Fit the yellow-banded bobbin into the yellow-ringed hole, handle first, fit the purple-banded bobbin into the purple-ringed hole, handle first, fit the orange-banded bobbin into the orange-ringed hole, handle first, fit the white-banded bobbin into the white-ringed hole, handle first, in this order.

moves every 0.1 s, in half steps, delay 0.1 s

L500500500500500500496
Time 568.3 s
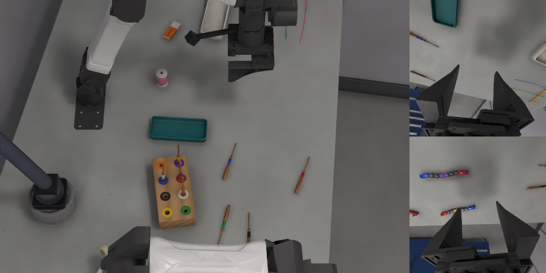C557 R515816352501600501499499600075 L511816501501600499497501600075

L491496491500496502500
L477490474500490504487
L460482448500484504500
L441470418502480504478
L431462397502480504500
L424458383502480504490
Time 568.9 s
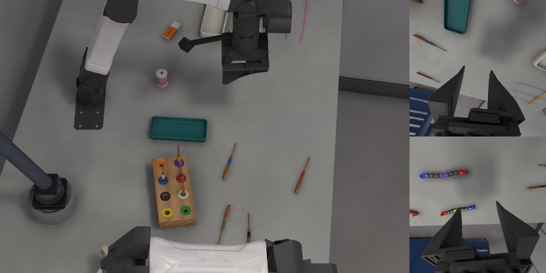C557 R515816352501600501499499600075 L506814493500600499495501600053

L423462377502478502500
L422468373502478502490
L424476371502478500500
L428484369502480500493
L433490376
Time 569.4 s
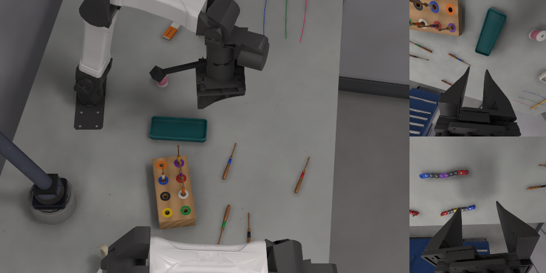C557 R515816352501600501499499600075 L493808469501600499490501600026

L440496388500486500500
L450500411500490500500
L463500437500494500500
L478500462500496500500
L490500481502498500497
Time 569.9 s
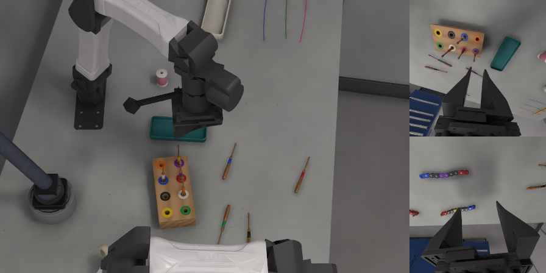C557 R515816352501600501499499600075 L482807450500600499488501599026

hold
hold
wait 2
L512516495502494496500
L523534490503492492500
L532558483503488490500
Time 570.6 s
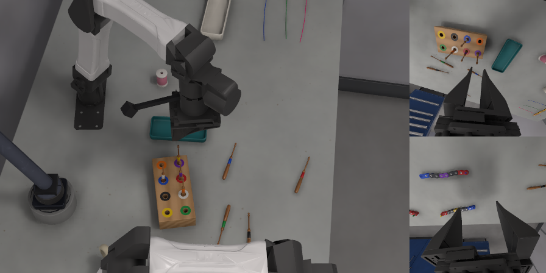C557 R515816352501600501499499600075 L481807448501600499488501599023

L536576478503488488500
L532588479499492488500
L524592483497496490500
L515588488497500494500
L507578493498500496500
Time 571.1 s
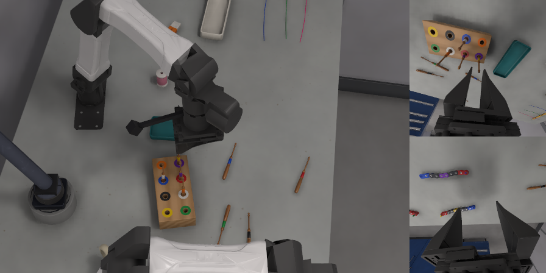C557 R515816352501600501499499600075 L483820447502600502484498599023

L504558498500500498500
L500540502500500500500
L500524500
hold
hold
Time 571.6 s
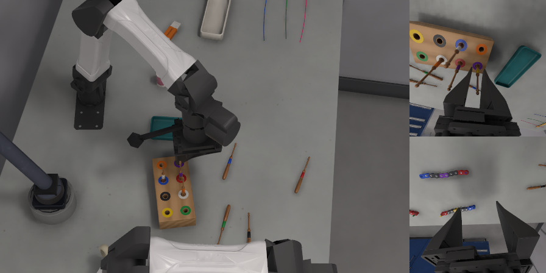C557 R515816352501600501499499600075 L482830448501600503484497599023

hold
L504502498500500500477
L502502500
hold
hold
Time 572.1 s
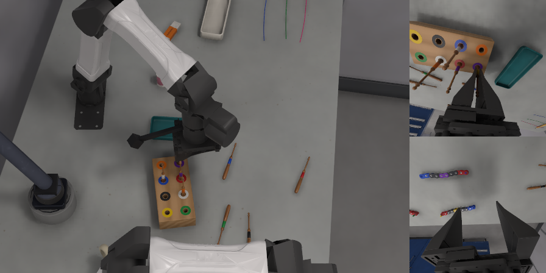C557 R515816352501600501499499600075 L482831448501600503484497599006

L500498500
L491482507504500504500
L480460516507500507500
L474432521509500511500
L472408523
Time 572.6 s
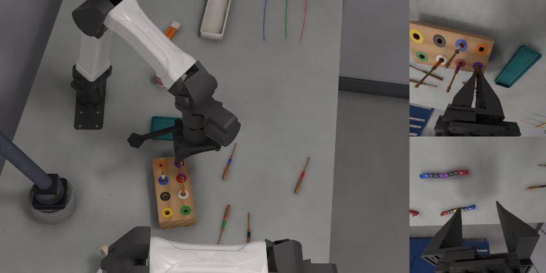C557 R515816352501600501499499600075 L482830448501600503484497599006

L481386514505498508500
L490372499498496500500
L494374477487492489500
L489388455478490484500
L480426424481488488500
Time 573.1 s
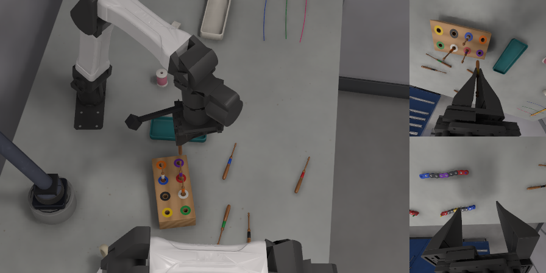C557 R515816352501600501499499600075 L483810446504600500483500599006

L477464394485488493500
L474492370488490497500
L476510366492492501500
L482534385498496502500
L489562409509498505500
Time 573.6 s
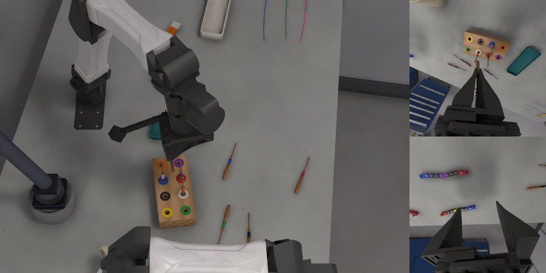C557 R515816352501600501498499600075 L479801428511599491482511598006

L500594442515500507500
L508608465517500506500
L509594487513500505500
L504566498506500503500
L502536498
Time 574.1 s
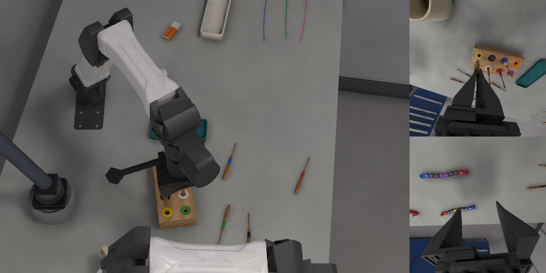C557 R515816352501600501499499600075 L477816417505600499483502599006

hold
L504506496498500498500
hold
L504502498
L504506498500500500500
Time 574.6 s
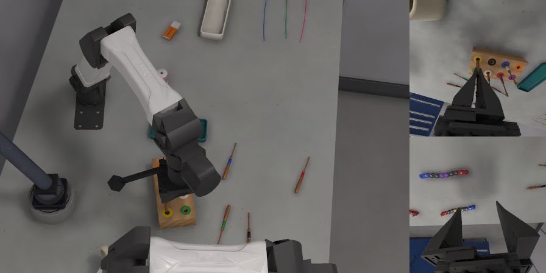C557 R515816352501600501499499600075 L477821417504600500483501599006

L506512499502498502500
L506518497
L506522497504498504500
L509526491
L513530489500498498500
L511536489
